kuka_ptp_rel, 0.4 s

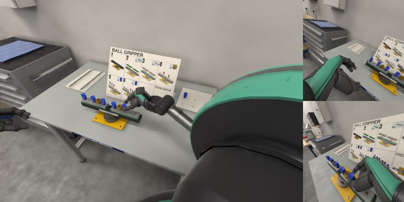R joints -18 26 7 125 26 -43 62, 462 -250 124, 48 59 -64, 81 -59 6, 6, tips 16 32 124, 15 61 125, 7 45 63, -10 42 56, -22 42 51. L joints 35 13 -6 78 61 -73 12, 588 93 183, -15 -75 -64, -98 20 0, 40, tips 15 -19 124, 24 -75 125, 7 -74 125, -10 -40 66, -22 -39 59. Torso joints 366. Base. Head -42 43. Camera 72 -55 567, 53 -49 -70, -67 -74 2

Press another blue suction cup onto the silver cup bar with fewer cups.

R: PTP_REL {A1 -0.38, A2 -0.35, A3 -0.46, A4 -1.11, A5 -0.24, A6 1.49, A7 -0.49}
R: GRIP(0.0)
L: PTP_REL {A1 0.05, A2 -0.01, A3 -0.01, A4 -0.08, A5 0.00, A6 0.01, A7 -0.02}
L: GRIP(40.4)
